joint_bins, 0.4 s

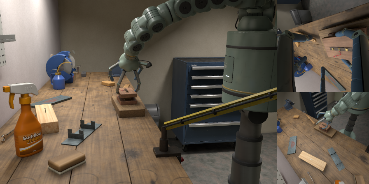R joints -61 33 28 5 -39 21 -9, 623 -49 128, 18 -66 -73, 86 47 -21, 115, tips 0 -60 191, 67 -22 191, 41 57 191, -36 49 191, -58 -19 191. Torso joints 372. Camera 531 1208 375, 2 -97 -23, -100 -2 1

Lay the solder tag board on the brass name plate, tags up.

129 128 128 128 129 129 126 141 128 128 128 128 128 128 128 128 128 128 128 128 128 128 128 127
